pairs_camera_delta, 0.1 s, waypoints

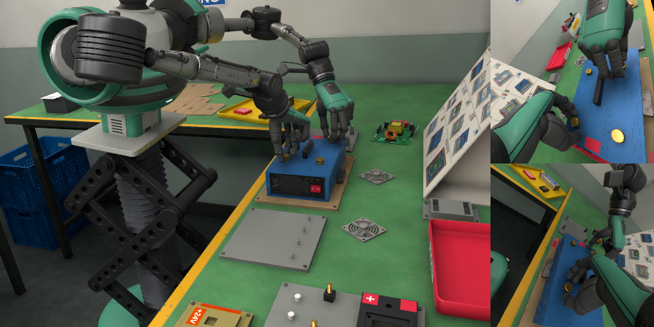R 97 -24 1016, 9 91 40, 56 -37 74, 27, tips 16 26 124, 24 68 125, 7 67 125, -10 41 63, -22 39 58. L 221 -73 1106, 9 90 42, -37 -36 86, 27, tips 15 -26 124, 23 -68 125, 6 -67 125, -10 -40 65, -21 -39 59. Base. Camera 492, -8 -91 -41

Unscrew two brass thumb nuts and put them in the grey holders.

R: position x=+0 y=-1 z=+0 rotation rx=+2.4 ry=+20.3 rz=+9.2 grip=+1 thumb thumb_x=+0 thumb_y=+0 thumb_z=+0 index index_x=+0 index_y=+0 index_z=+0 middle middle_x=+0 middle_y=+0 middle_z=+0 ring ring_x=+0 ring_y=+0 ring_z=+1 little little_x=+1 little_y=+0 little_z=+2 | L: position x=+0 y=+0 z=-1 rotation rx=+1.7 ry=+20.7 rz=+9.3 grip=+1 thumb thumb_x=-1 thumb_y=+0 thumb_z=+0 index index_x=+0 index_y=+1 index_z=+0 middle middle_x=+0 middle_y=+0 middle_z=+0 ring ring_x=+0 ring_y=+0 ring_z=+1 little little_x=+0 little_y=+0 little_z=+0 | base forward=+0 left=+0 turn_left=+0.0
